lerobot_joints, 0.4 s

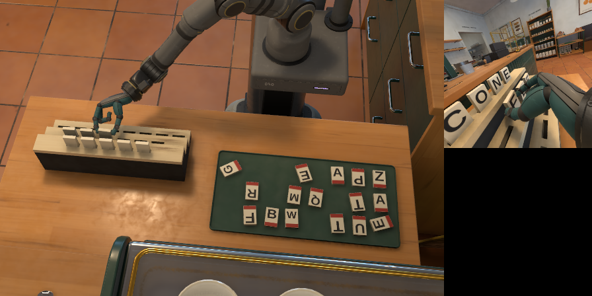R joints 50 47 -15 100 -31 -46 99, 425 -481 105, 91 -4 -42, -1 -100 7, 18, tips 13 18 104, 12 59 105, 6 38 53. Torso joints 520. Base. Camera 1171 -79 1334, -51 -6 -86, -10 99 -1
{"j1.pos": 50.5, "j2.pos": 46.5, "j3.pos": -14.7, "j4.pos": 99.8, "j5.pos": -31.0, "j6.pos": -45.7, "j7.pos": 98.8, "grip.pos": 23, "thumb_x.pos": 12.6, "thumb_y.pos": 17.7, "thumb_z.pos": 104.4, "index_x.pos": 12.5, "index_y.pos": 59.4, "index_z.pos": 105.4, "middle_x.pos": 5.7, "middle_y.pos": 37.6, "middle_z.pos": 52.6, "t1.pos": 519.7, "forward.pos": 0.0, "left.pos": 0.0, "turn_left.pos": 0.0}

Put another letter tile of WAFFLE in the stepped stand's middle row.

{"j1.pos": 51.9, "j2.pos": 47.0, "j3.pos": -13.7, "j4.pos": 98.2, "j5.pos": -34.8, "j6.pos": -43.2, "j7.pos": 103.7, "grip.pos": 4, "thumb_x.pos": 13.6, "thumb_y.pos": 27.9, "thumb_z.pos": 102.4, "index_x.pos": 13.8, "index_y.pos": 49.2, "index_z.pos": 103.1, "middle_x.pos": 5.8, "middle_y.pos": 37.6, "middle_z.pos": 52.5, "t1.pos": 519.7, "forward.pos": 0.1, "left.pos": 0.1, "turn_left.pos": 0.0}
